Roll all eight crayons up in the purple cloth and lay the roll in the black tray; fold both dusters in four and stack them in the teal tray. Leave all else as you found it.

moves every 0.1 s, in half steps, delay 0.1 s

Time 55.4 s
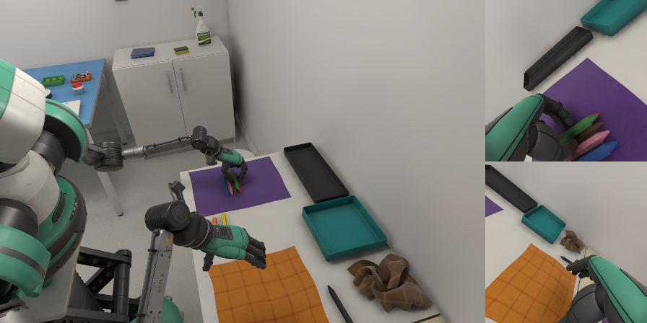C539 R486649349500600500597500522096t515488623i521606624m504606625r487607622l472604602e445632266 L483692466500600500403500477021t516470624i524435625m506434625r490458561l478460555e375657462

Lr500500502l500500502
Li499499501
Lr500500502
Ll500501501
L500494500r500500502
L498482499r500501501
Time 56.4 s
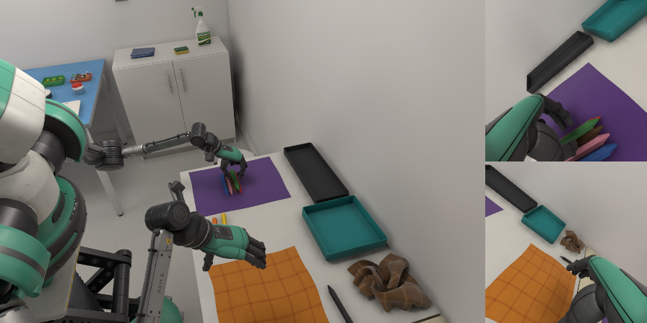C539 R486649349500600500597500522096t515488623i521606624m504606625r487607622l472604602e445632266 L483686464500600500403500477023t515472624i523434626m506434625r490460565l479460559e376657463

L493492444500504500500m500499500
L491496434500506500500
L489498429
L490498427498504499500
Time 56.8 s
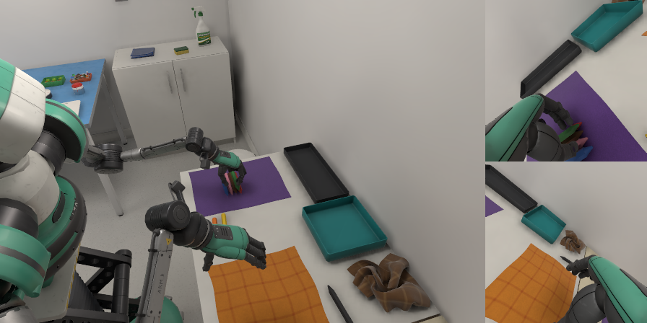C539 R486649349500600500597500522096t515488623i521606624m504606625r487607622l472604602e445632266 L481685452500600500402500480026t515474625i523433626m506433625r490460566l479461560e375659461

L492498428498506499500
L491498430
L489496429500504500500
L489496429500506500500
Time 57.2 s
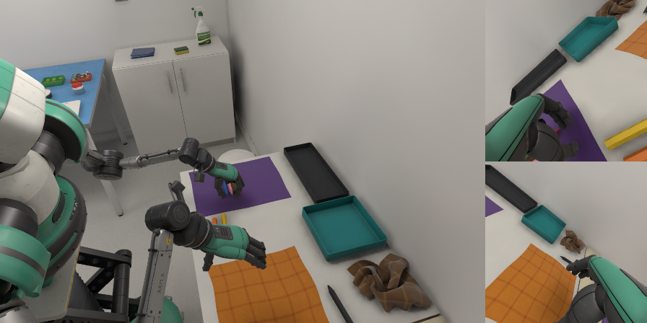C539 R486649349500600500597500522096t515488623i521606624m504606625r487607622l472604602e445632266 L479685436501600500401500483026t515474625i523433626m506433625r490460566l479461560e376662456

L491500430499506502500
L493504435499504502500
L493508444
L495516455500502500500
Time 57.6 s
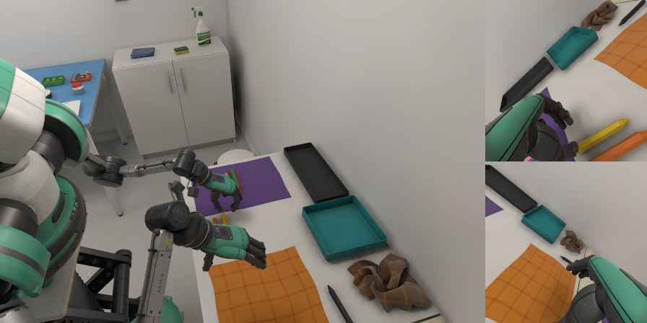C539 R486649349500600500597500522096t515488623i521606624m504606625r487607622l472604602e445632266 L477685423500600500401500486026t515474625i523433626m506433625r490460566l479461560e378665451

L496522467
L496526476
L497526483
L498522490
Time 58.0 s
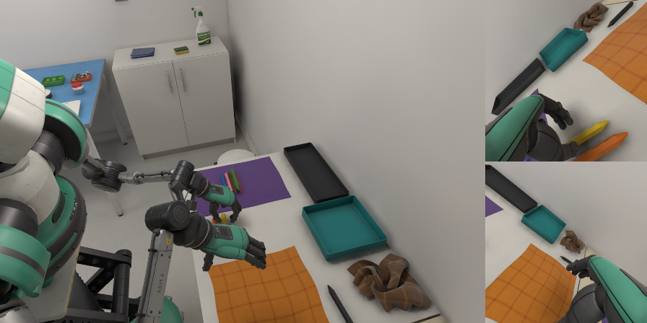C539 R486649349500600500597500522096t515488623i521606624m504606625r487607622l472604602e445632266 L476690414500600500401500487026t515474625i523433626m506433625r490460566l479461560e378667447

L498518495
L499516497
L500516500
L500516500
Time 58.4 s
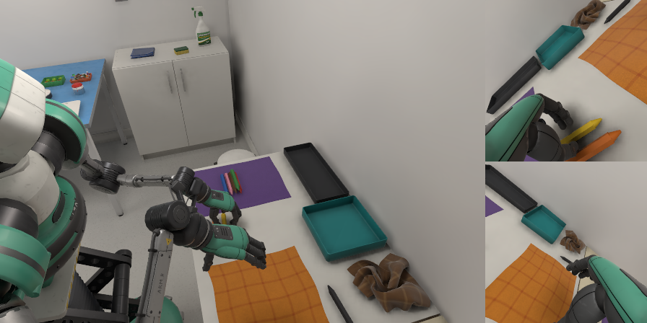C539 R486649349500600500597500522096t515488623i521606624m504606625r487607622l472604602e445632266 L476694413500600500401500487026t515474625i523433626m506433625r490460566l479461560e377667446

L499512502
L500506500
hold
Lt500500499i501499499
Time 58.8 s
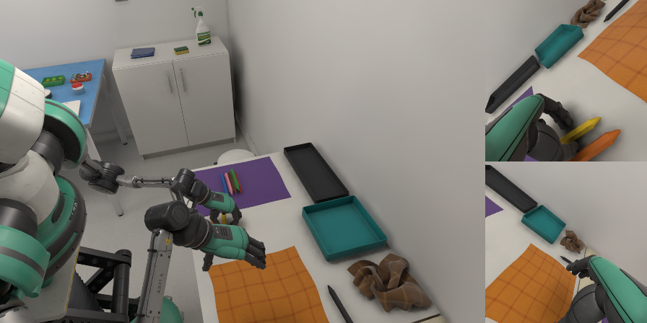C539 R486649349500600500597500522096t515488623i521606624m504606625r487607622l472604602e445632266 L476696413500600500401500487026t515474625i523433626m506433625r490460566l479461560e376667446

hold
L500504500499500502500t500497500i500502500m500501500
L498504499500500504500t501492499i499505500m500503499r500500499l500500499
L498502499499500506500t501488498i499507499m500505499r500500497l500500497
L496504500498500508500t501489497i499507498m500505498
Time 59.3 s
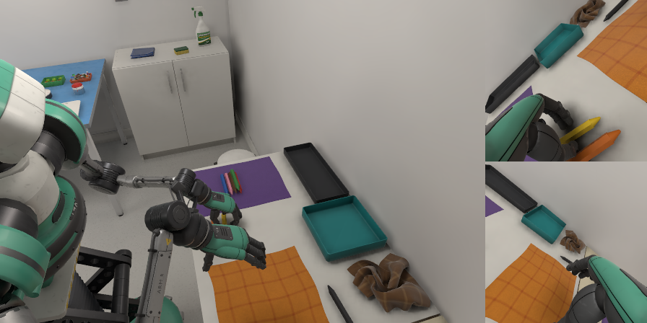C539 R486649349500600500597500522096t515488623i521606624m504606625r487607622l472604602e445633266 L476696413499600500401499487023t515471624i524434626m506434625r490460566l479461560e377667446

L497502501499500506500t500492498r500500497l501500497
Lt500497499r500500497l501499498
Lm500501500l501500498
Lt501496499i500503500r499500497l500500498
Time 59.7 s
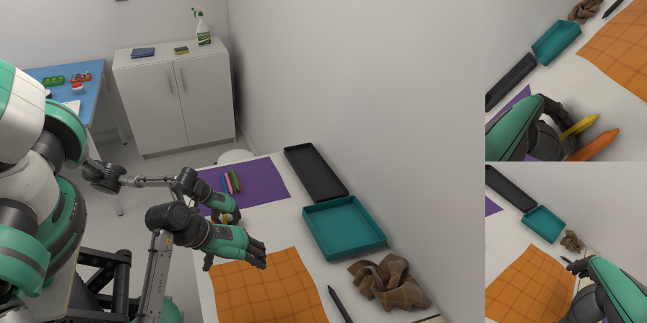C539 R486649349500600500597500522096t515488623i521606624m504606625r487607622l472604602e445633266 L476696413495600499401495487012t515465623i523438624m507437624r491460562l479460556e378667445

Lt501494499m500502500l500500498
Li500504499r500499497l500500498
Lt501493498m499504499l500499498
Lt501493498i499505499r500499498
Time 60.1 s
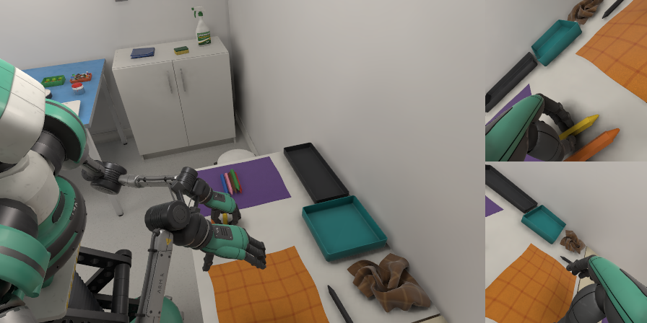C539 R486649349500600500597500522096t515488623i521606624m504606625r487607622l472604602e445632266 L476696413495600499401495487012t515465623i523438625m507437624r490460559l479460554e378667445

Lr499499498l500499498
hold
Lt501492498r500499499l500499499
L500496500
L499488502
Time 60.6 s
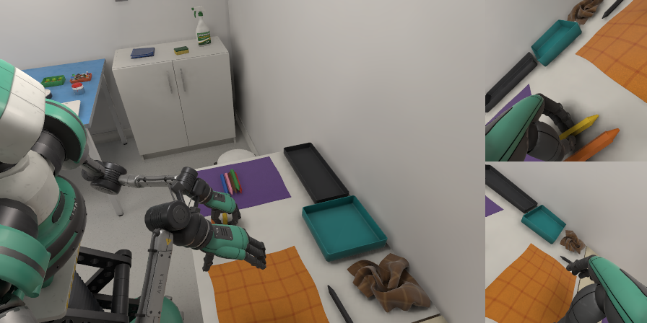C539 R486649349500600500597500522096t515488623i521606624m504606625r487607622l472604602e445632266 L476696413495600499401495487011t515465623i523439625m506438624r490458556l478459551e378667445

L499478502
L497474505
L498472510
L497472516i500506499m500504499r499499500
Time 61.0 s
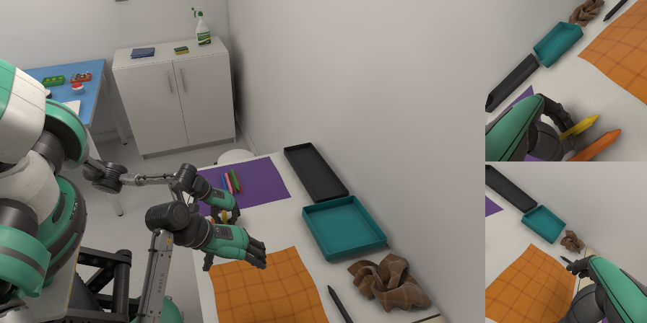C539 R486649349500600500597500522096t515488623i521606624m504606625r487607622l472604602e445633266 L475692414495600499401495487011t515464623i523439625m506438624r490458556l478458551e379667446

L497470525
L499472535
L500478547502498492500t501491497i499506498m500505499
L503484559503496484500
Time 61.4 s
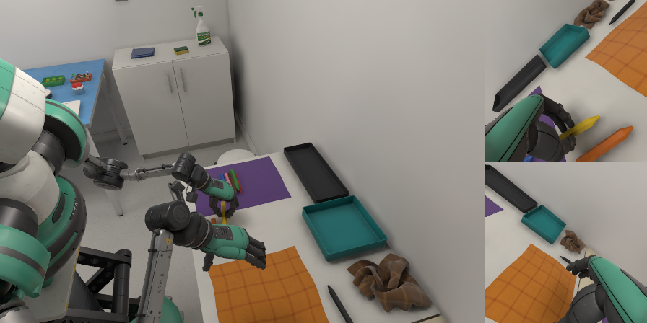C539 R486649349500600500597500522096t515488623i521606624m504606625r487607622l472604602e445632266 L475687418495600499401495487011t515465624i524439626m506439625r490457556l478458551e379666449

L504488571504494482500t501495499i499504499m500502500r500500501l500501501
L504492575504494482500e457480535
L505494578504494482500m500502499r500501502l501501502
L507494579505496480500t501493498m500503499r500501502
